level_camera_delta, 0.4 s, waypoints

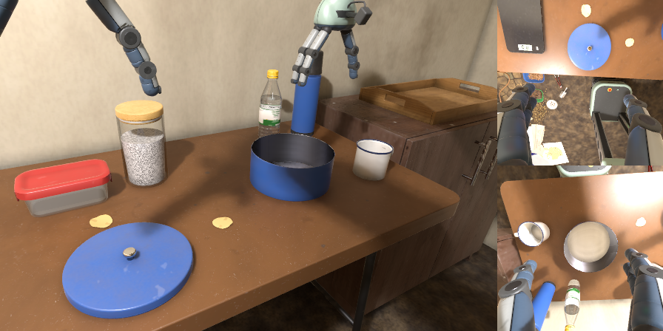R 169 147 703, 0 100 0, -87 0 -50, 126, tips 0 -75 146, 12 74 147, -12 74 147. L -166 90 321, 0 100 0, 87 0 50, 126, tips 0 75 145, 12 -74 147, -12 -74 147. Camera 412, 2 46 89, 100 -4 0

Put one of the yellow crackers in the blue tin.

R568500500500511500500 L479554544508506505477t500485500i500517500m500517500
